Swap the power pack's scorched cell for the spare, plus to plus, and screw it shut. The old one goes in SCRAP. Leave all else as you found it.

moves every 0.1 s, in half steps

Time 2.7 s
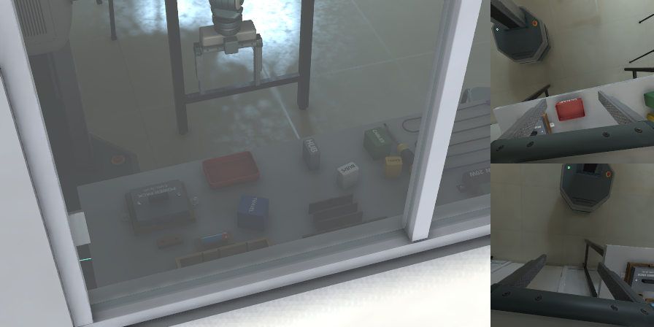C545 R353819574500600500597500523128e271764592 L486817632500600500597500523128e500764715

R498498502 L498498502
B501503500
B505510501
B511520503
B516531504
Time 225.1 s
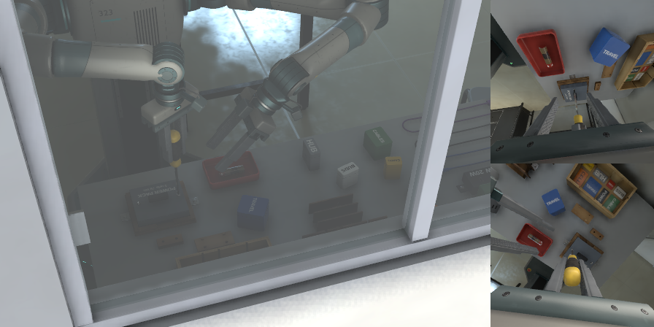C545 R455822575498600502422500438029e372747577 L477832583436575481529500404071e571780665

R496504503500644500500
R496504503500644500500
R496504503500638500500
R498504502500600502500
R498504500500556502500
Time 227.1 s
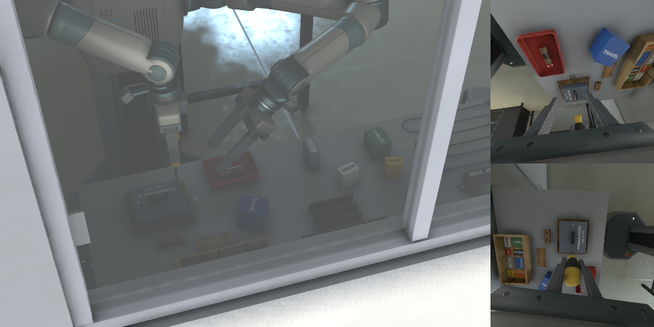C545 R455822575503600500482500598029e374725591 L477832583436575481529500404071e571780665

hold
R496506503
R496506503500498500500
R496506503500488500500
R496500503500484502500
R496492503
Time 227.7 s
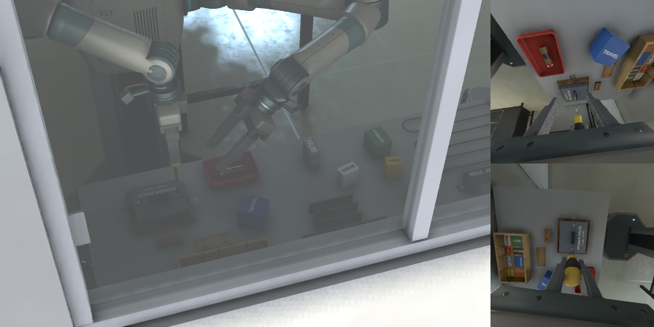C545 R455822575503600500478500598029e374725591 L477832583436575481529500404071e571780665

R496488503500470502500
R498486502500432500500
R498490502500396500500
R498496500502374500500
R498498500502366500500
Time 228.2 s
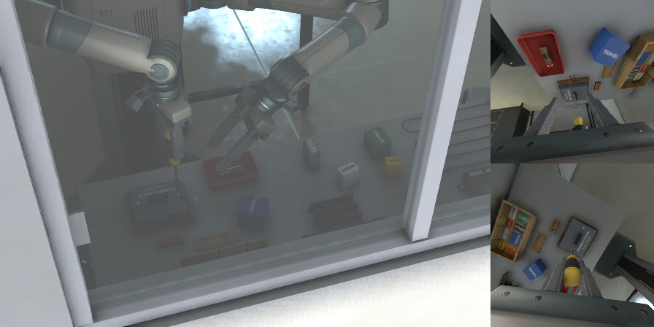C545 R455820575502600502434500575029e372731586 L477832583436575481529500404071e571780665

R498498500500364500500
R498498502500364498500
R496498503500364498500e500546474
R496498501500386500500
R498500500500428500500
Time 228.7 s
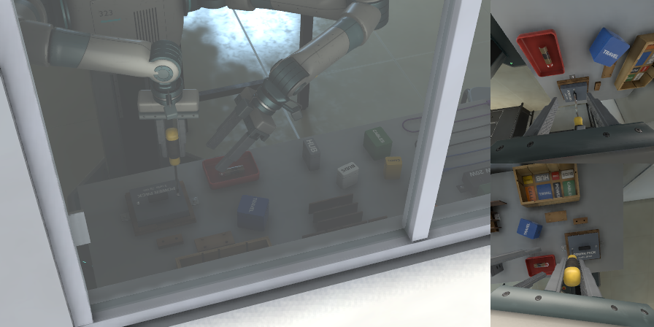C545 R455820575499600503400500490029e371740580 L477832583436575481529500404071e571780665

R500504502
R498510502
R498510502
hold
hold
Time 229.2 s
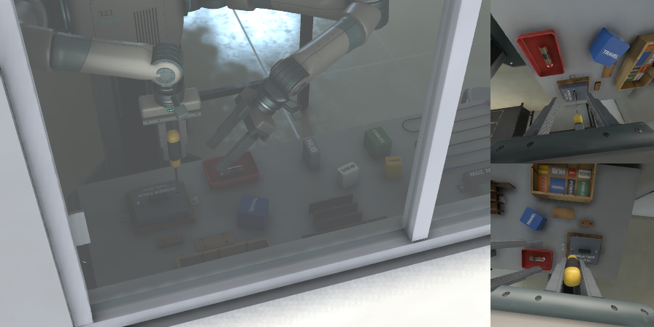C545 R455822575499600503403500476029e372742579 L477832583436575481529500404071e571780665

R496504501500528498500
R496504501500558498500
R496504501500580500500
R496504501500584500500
R496504503500566502500
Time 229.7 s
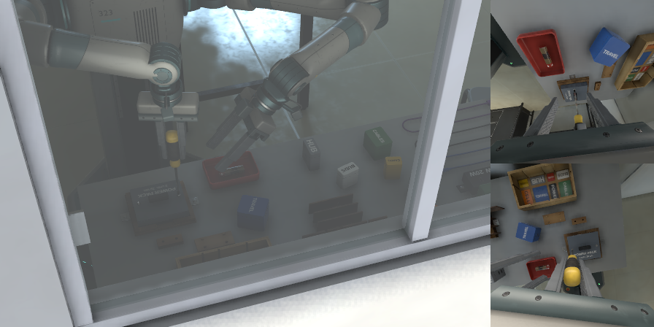C545 R455822575501600503401501510029e371740581 L477832583436575481529500404071e571780665

hold
hold
hold
hold
hold
R496504501502496500500
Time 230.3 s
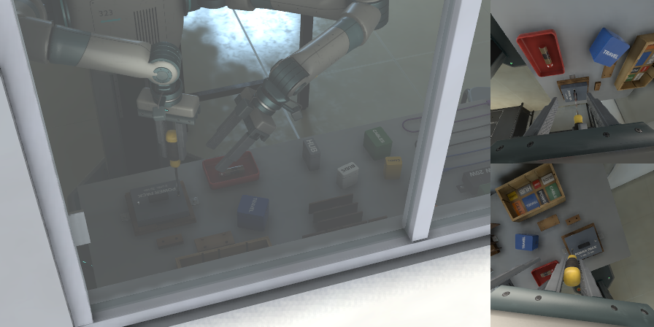C545 R455822575501600502403500525029e371738582 L477832583436575481529500404071e571780665

R496504501502486500500
R496498501
R496492503500490500500
R496478503500490500500
R494466503500482498500
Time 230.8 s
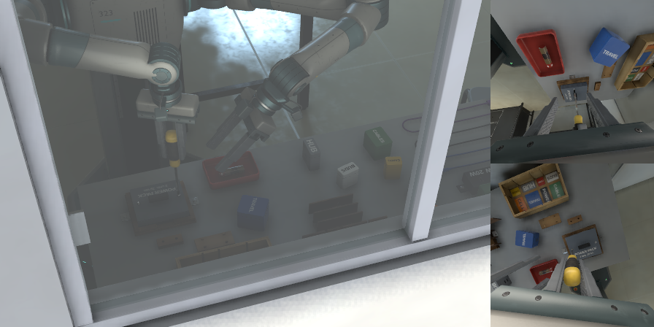C545 R455821575501600503402500518029e371739581 L477832583436575481529500404071e571780665

R490466501501456490500
R486474500499428482500
R481486497498402474500e433544473
R481492497494386471500
R479496497489378467500
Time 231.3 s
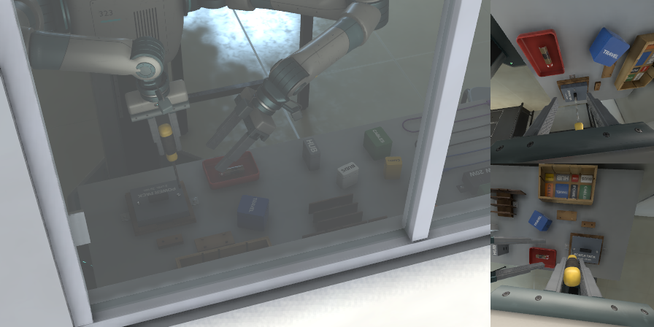C545 R453816575512599505406512468029e360743578 L477832583436575481529500404071e571780665

R480498499483374466500
R480498499479374465500
R479498497474376463500
R479496497468376462500e425574485
R478496499464378461500e428572490 L496498501
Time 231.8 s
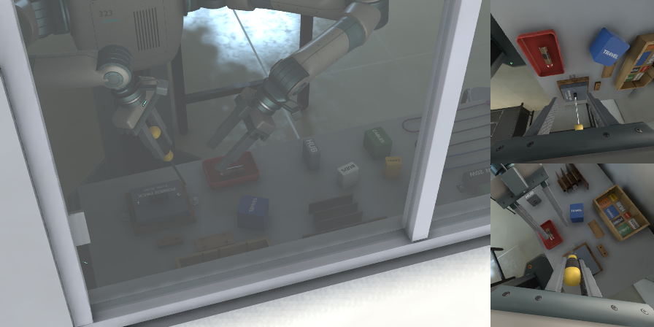C545 R449816574531595509472518406029e344759573 L477832583436575481529500404071e571780665

R478496499458380460500 L488492500
R480496499456382460500 L477484497
R479496497449384459500 L456468490e481478466
R479494497445386458500 L437454483e471466452
R478496499441388456500 L422442479e461460439
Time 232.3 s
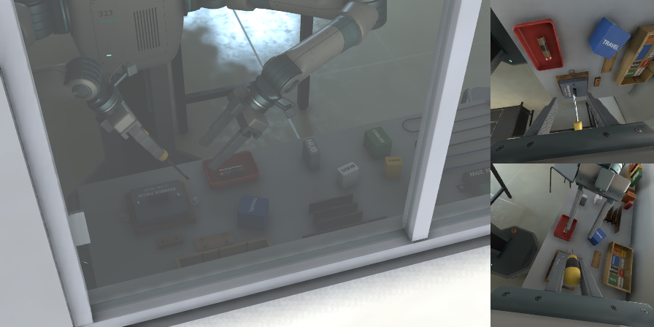C545 R446816573547588512546488412029e329774572 L473829582436575481529500404071e569777661

R478494499437392457500 L414438476e454456434
R480494499433396455500 L410436477e450452435
R479494497431402458500 L410438477e446452435
R482494499436416461500 L416450478e446460439
R484496500445430468500 L422466481
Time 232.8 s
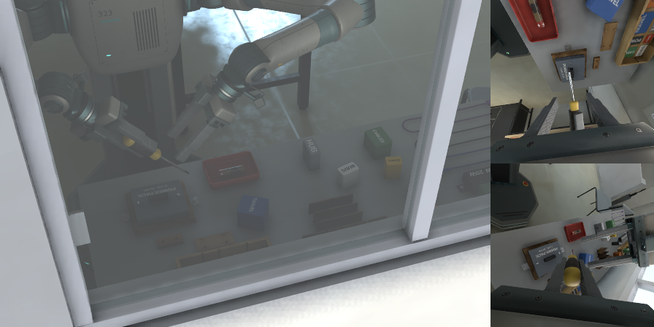C545 R441815572563576516577438488029e318788575 L454816576437575481529500404071e559767648

R490496501458450476500 L435492483
R494496501471466482500 L446510488
L458524490
R498498502 L469526493
R500498502498496498500 L479522497
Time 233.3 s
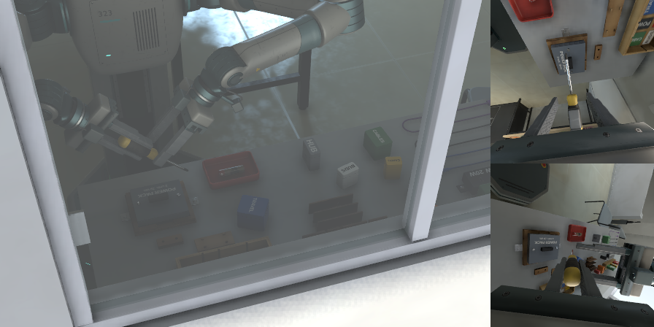C545 R440815572569571517568429519029e314794577 L443818573437575481529500404071e552766640

L488514498
L492508501
L496502503498502500460
L498500502498502500460
L500498502500500500460
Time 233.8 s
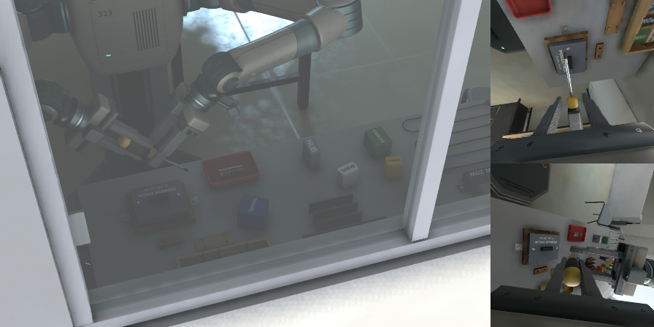C545 R440815572569571518568429520029e315794576 L441820573436575481528500404035e551767638

L500498502500500500465
hold
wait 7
R501498504 L503498504
R503498504
hold
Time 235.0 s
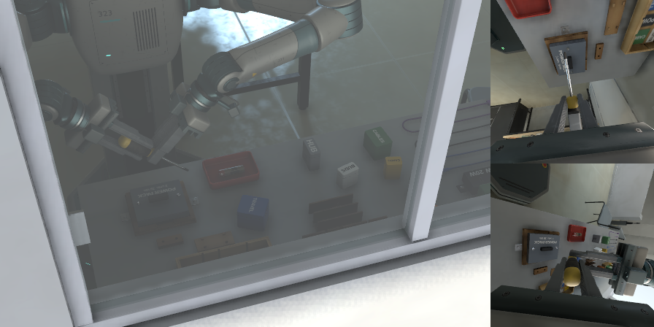C545 R440815572569571518568429520029e315794576 L441820573436575481528500404027e551767638

R501498504
hold
hold
R501498504500500500531
hold
R500498502
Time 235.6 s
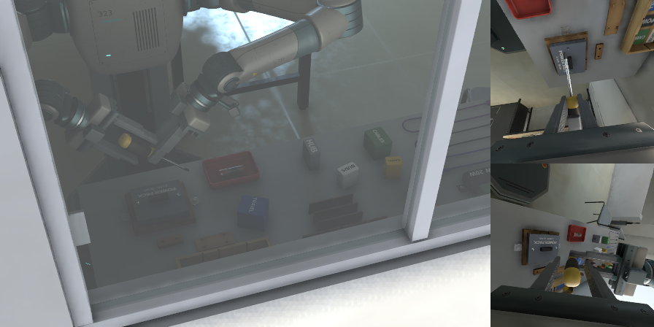C545 R440815572569571518568429520060e315794576 L441820573436575481528500404027e551767638

hold
R496494501
R488486500
R475472496
R458454492
R442438488 L507498505
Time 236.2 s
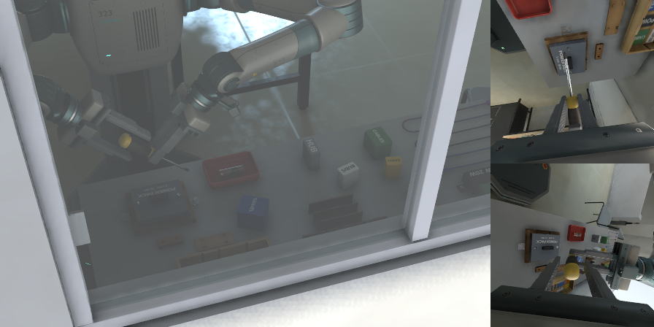C545 R435810571569570518568429520060e313793577 L441820573436575481528500404027e551767638

R431428486e461466520 L517498508e510500511
R427424485 L543498516502498500500
R427422483 L572498524504496499500
R429422482500498502500 L600502532508492497500
R433424482502496502500 L619506537514486496500e558510574
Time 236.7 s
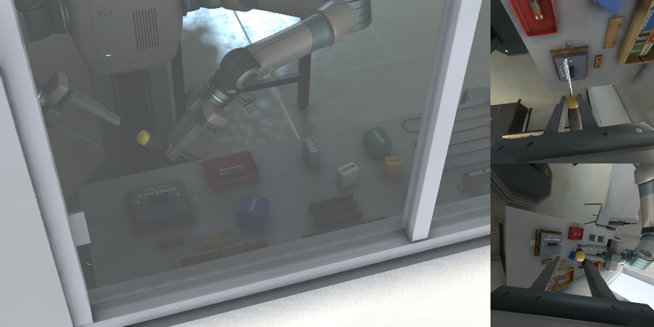C545 R420795567568571518568429520060e304786582 L454820576437576481531502405027e557768645

R439432483 L631510541521478493500e554500581
R447442484 L638512544527472490500e549492582
R458454488502498500500 L640514544529468488500e544494580
R471468492 L642514546530464487500e540496579
R483480496 L642516546530462485500e535496576
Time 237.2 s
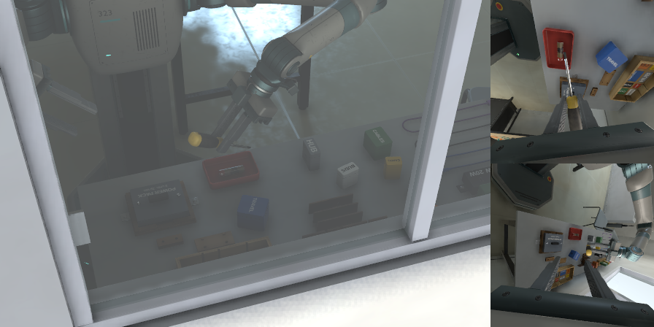C545 R411784564568570520567429520060e301782584 L482823585446583483551516416027e568767663

R492490499 L644516545530462485500e531496574
L644516545528462486500e526498569
L644516545528460486500e524500567
L644516545526460484500e522504566
L644514543526458484500e519506560
